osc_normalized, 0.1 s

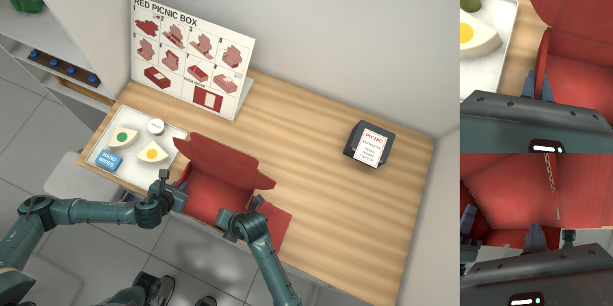R 408 -87 44, 0 34 -94, 0 -94 -34, 0. L 465 94 29, 63 0 -78, -1 -100 -1, 9. Base. Camera 317 -143 967, 31 14 -94, 41 -91 0

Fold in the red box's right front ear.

[0.063, -0.059, 0.072, 0.000, 0.000, 0.000, 0.96, 0.000, 0.000, 0.000, 0.000, 0.000, 0.000, 0.90, 0.000, 0.000, 0.000]
